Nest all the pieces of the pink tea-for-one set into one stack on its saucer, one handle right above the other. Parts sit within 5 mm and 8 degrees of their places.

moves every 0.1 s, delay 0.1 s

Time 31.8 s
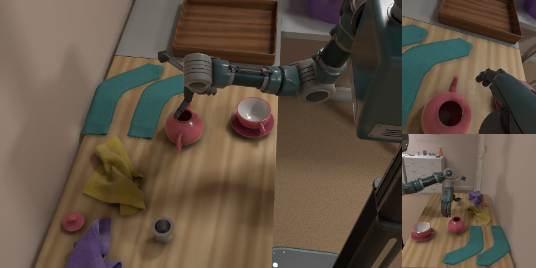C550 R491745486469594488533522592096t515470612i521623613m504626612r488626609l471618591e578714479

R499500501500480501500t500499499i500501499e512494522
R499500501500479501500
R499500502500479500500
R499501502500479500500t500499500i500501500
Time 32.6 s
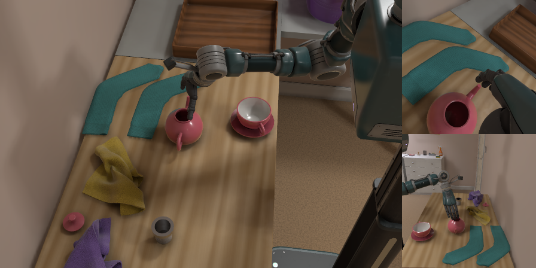C550 R490746488480595475482522596096t515469611i521625612m504625613r488626609l471621588e586708495

R499500502500479501500e507487522
R499501502500480501500
R499500502500480500500
R498501501500479500500
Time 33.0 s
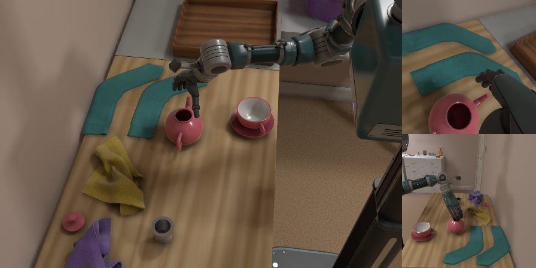C550 R490747489489595470452521585096t515469611i521625612m504625613r488626609l471621588e589703503

R498500501500479500500
R498501501500480500500
R498501501500480500500
R499507501500480501500
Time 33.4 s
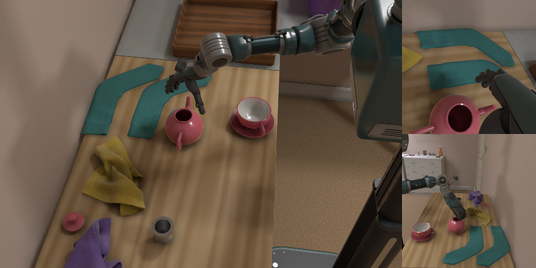C550 R489747489497595468432521570096t515469611i521625612m504625613r488626609l471621588e589699509

R499515501500481501500
R500531500500487500500
R500543499500494500500
R501545498
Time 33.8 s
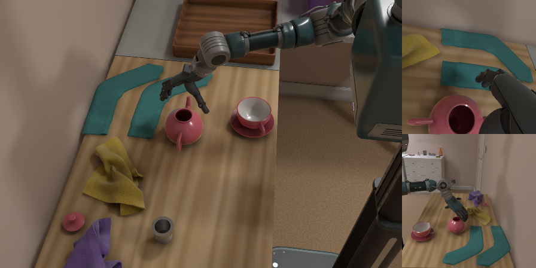C550 R488758490504595468418521553096t515468611i521625612m504625613r488626609l471621588e588698509

R501538498e498508490
R501529499
R501521499
R501511499
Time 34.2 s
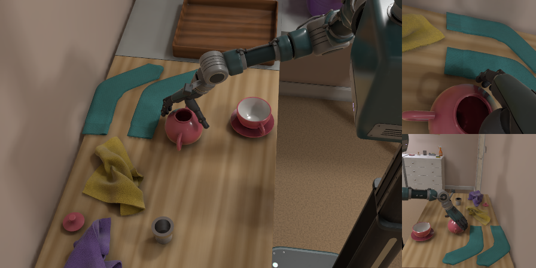C550 R488771490504595468418521553096t515468611i521625612m504625613r488626609l471621588e587701505

hold
hold
hold
Rt500502502i500496503m500498502r500497502l501497503
Rt500505504i500494505m500496504r500495504l501495505
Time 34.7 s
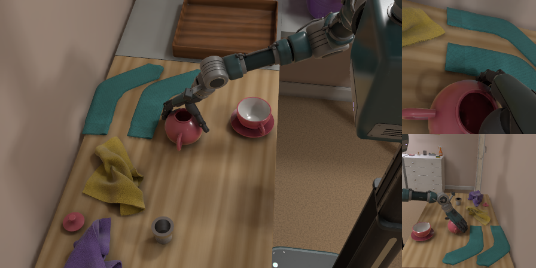C550 R488772490504595468418521553096t515469612i521624613m504624613r488625610l471621589e587701505

Ri500494504m500496504r500495504
Ri500493504m500495504r500495504l501496504
Rt500502501i500493504m500494504r500495504l500496504
Rt500502501i500499500m500494504r500495504l500496504
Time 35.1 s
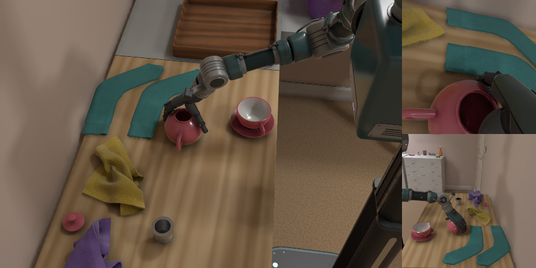C550 R488772490504595468418521553096t515474615i521616618m504618619r488618615l472615594e587702505

Rt500503501i500502499m500494503r500494503l500495504
Rt500504502m500495503r500494504l500495504
Rt500504502m500495503r500494503l500496503
Rt500504503m500500499r500495503l500496503
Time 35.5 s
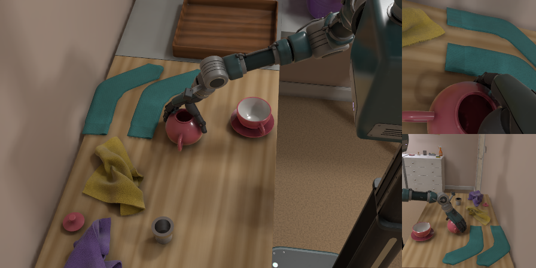C550 R488772490504595468418521553096t515478617i521618617m504614622r488612619l472609599e587701505

Rt500504502m500501499r500494502l500493504
Rt500503502r500495501
Rt500505503r500499500
Rr500501500l500501500
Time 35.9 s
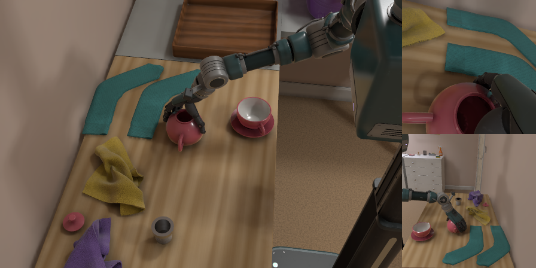C550 R488772490504595468418521553096t515482620i521618617m504614621r488606621l472602603e587702505

Rt500505501i500496501m500498500r500503499l500506497
Rt500516503i500491503m500495501
Rt500526504i499487505m500492502
Rt500526504i499488505m500491502r500497501
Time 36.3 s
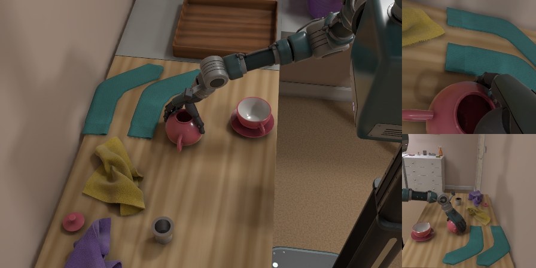C550 R488772490504595468418521553096t515488622i521614618m504613621r487610620l472607601e587701505

hold
Ri499488504m500490502r500496501
Rr500498501
Rt500525503
hold
Rr501499500
R501497499
R501491499
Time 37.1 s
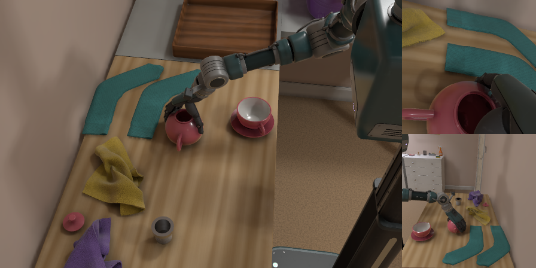C550 R488772490504595468418521553096t516489622i521614618m504613621r487610620l472607601e588701505

R504482500500499500500t498523503m501489502r501496501
R510473501500497500500
R522469504500494500500
R534470506500492500500
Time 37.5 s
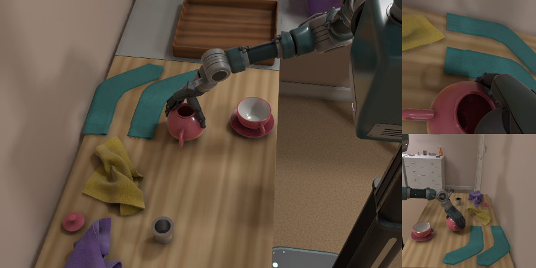C550 R494762491506595469415521549096t515489622i521614619m504613621r487609620l472607601e592697510

R543472509500489500500
R549475510500487500500
R553478510500486500500
R555481510500486500500
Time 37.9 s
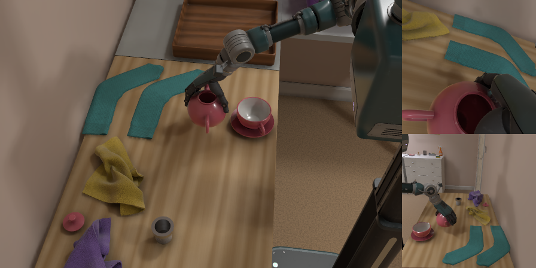C550 R514753495511595471408520533096t515489622i521614619m504613622r487609620l472607601e606680523

R550484509499487500500e520433530
R540488507500489500500e508437525
R533492507500491500500e497440521
R530494506500492499500e492447516
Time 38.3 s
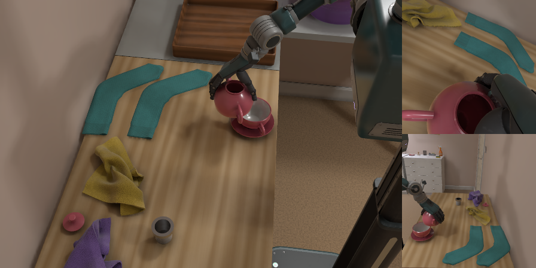C550 R529749498514595472404520520096t515489622i521614619m504613622r487609620l472607601e612656533

R529497504500493499500e497462509
R529500503500493500500e509477502
R525505503500494500500e514491498
R519510503500495500500e512502496
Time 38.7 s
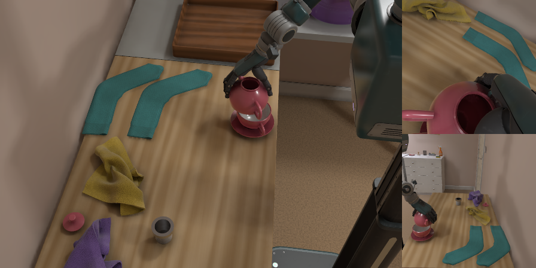C550 R541750500517595474403520510096t515489622i521614619m504613622r487609620l472607601e614646535

R509509501e505504498
R504505499e500503499
Re499498501
hold
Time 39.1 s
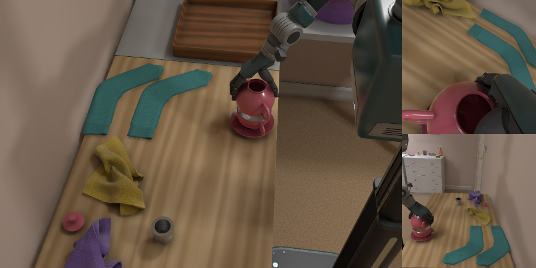C550 R542752501517595474402520508096t515489622i521614619m504613622r487609620l472607601e616648534

hold
R500502498500500499500
R500506497499500499500t501524503r500496501
R500509497
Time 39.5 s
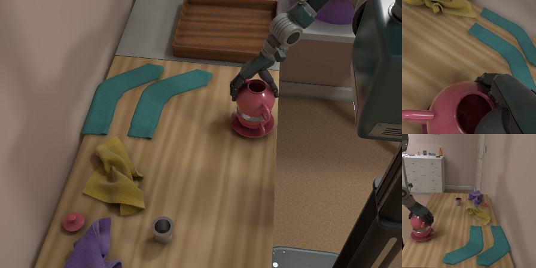C550 R542753500518595474403521508096t515489622i521614619m504613622r487609620l472607601e615648534

R500510498
R501510498
R501508498
R501506498
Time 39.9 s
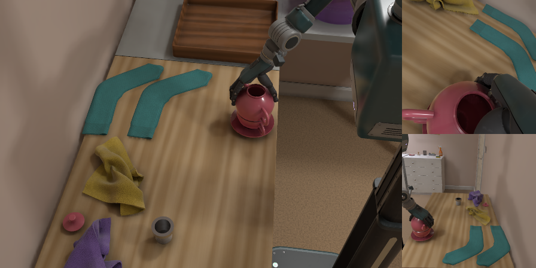C550 R542757500518595473403521508096t516489622i521614619m504613622r487609620l472607601e615652534

R500504499t499523503i499488504
R500502499
hold
hold
Rt499512502i499494502m501494501r500498501
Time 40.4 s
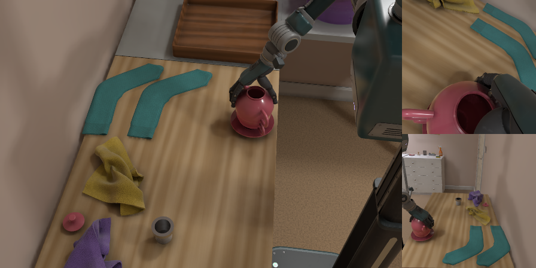C550 R542758500518595473403521508096t516488622i521615618m504614621r487610620l472607601e615653533

Rt500501500i500500501m500500501r500500501
Rt500499499i500501499m500501499r500501499
Rt500498499i500501499m500501499r500501499l500502498
Rt500498499i500501498m500502498r500502498l500503498
Rt500497499i500502498m500503498r500503498l500504497
Rt499491496i500509493m500508494r501507495l500509493
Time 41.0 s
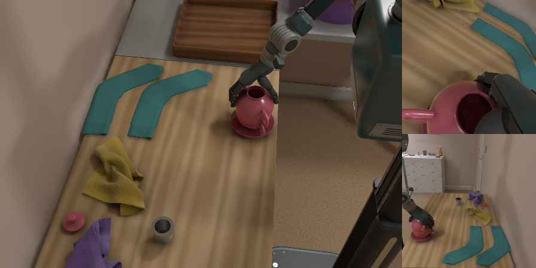C550 R542758500518595473403521508096t516485621i521617616m504616620r487612619l472609599e615653533

R500498499t501483491i500512491m500509492r501516489l499512489
R500490499t500482489m500509492l497514486
R499481498t497488490i500505496m500508493
R494475490500501500500t499495494r500506495
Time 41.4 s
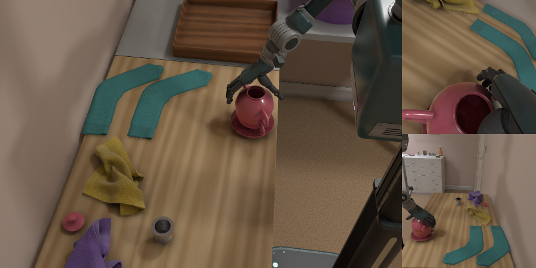C550 R542754500518595473403521508096t515465609i521629607m504629609r488628608l470624585e614649534

R488475479500502501500t500498496
R481481469500504502500l500501499e502516496
R476490464500504503500e504537489
R472496459500505503500
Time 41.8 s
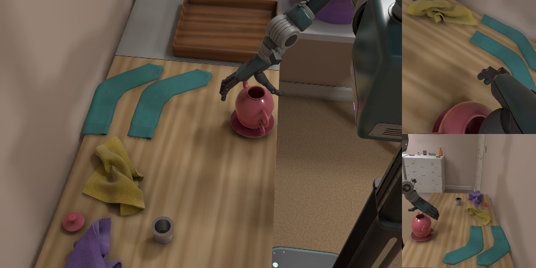C550 R534747488514595472403519513096t515464606i521629607m504630608r488631605l469625583e616655532

R469499453500505503500
R468499449500505503500
R466499448500505504500
R466500448501505504500
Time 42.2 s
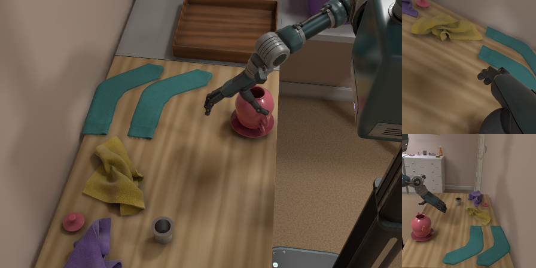C550 R521747469508596472403514521096t515464606i521629607m504630608r488631605l469625583e614683519

R466501449501506504500
R467501449501506503500
R467501449500505503500
R467501449500505504500
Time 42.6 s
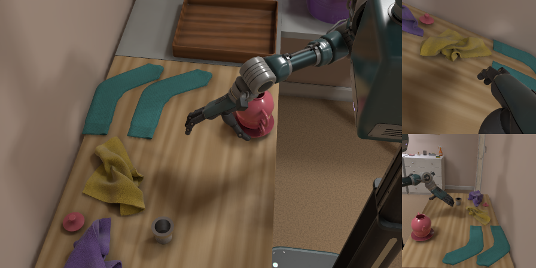C550 R509747451503596472404511527096t515464606i521629607m504630608r488631605l469625583e603704499

R468502450501505504500
R468503450501506504500
R468503450501506504500e468519452
R468503450500506504500e468513455
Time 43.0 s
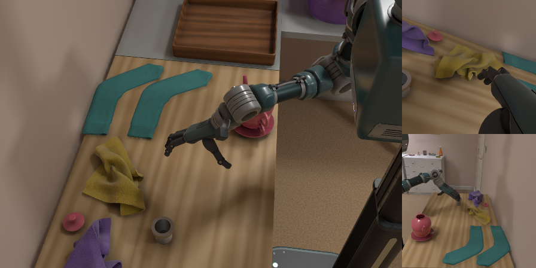C550 R493749429495596473407505536096t515464606i521629607m504630608r488631605l469625583e591715479

R469502451500505503500e462506467
R471503453500505503500e457500478
R474504460501504503500e461498481
R479505467501504503500e474499477
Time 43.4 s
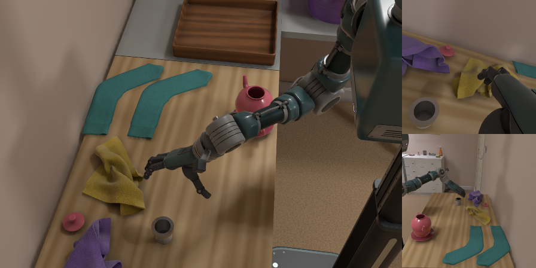C550 R482750413490596474409502541096t515464606i521629607m504630608r488631605l469625583e575716467

R485505474500503502500e484499477
R490504481500502502500
hold
R499501497
